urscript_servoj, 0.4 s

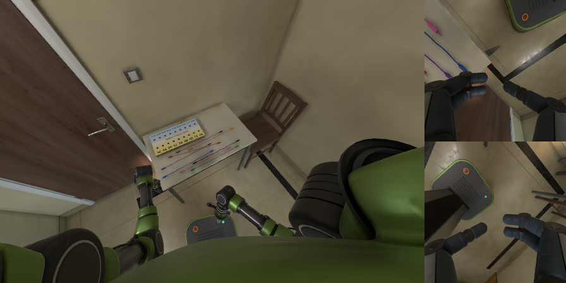R joints -37 -28 105 29 -91 64, 193 -91 113, 12 -7 -99, 86 -49 14, 24, tips 0 -21 129, 12 20 131, -12 20 131. L joints 9 -3 85 -20 -107 -40, 395 295 112, 12 -7 -99, -86 49 -14, 24, tips 0 21 129, 12 -20 131, -12 -20 131. Torso joints 821. Base. Camera 98 -14 1054, 52 -12 -84, -22 -98 0
servoj([-0.6424, -0.4885, 1.8404, 0.5099, -1.5900, 1.1111]) # right
rq_move(206) # right
set_thumb([0.000, -0.021, 0.129]) # right
set_index([0.012, 0.020, 0.131]) # right
set_middle([-0.012, 0.020, 0.131]) # right
servoj([0.1540, -0.0485, 1.4819, -0.3527, -1.8692, -0.7060]) # left
rq_move(207) # left
set_thumb([0.000, 0.021, 0.129]) # left
set_index([0.012, -0.020, 0.131]) # left
set_middle([-0.012, -0.020, 0.131]) # left
set_torso([0.821])
set_base([0.000, 0.000, 0.0000])

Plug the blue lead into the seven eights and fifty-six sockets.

servoj([-0.6328, -0.4861, 1.8371, 0.5090, -1.5943, 1.1019]) # right
servoj([0.1497, -0.0461, 1.4792, -0.3523, -1.8714, -0.7016]) # left
set_thumb([0.000, 0.021, 0.130]) # left
set_base([0.029, -0.031, 0.0636])
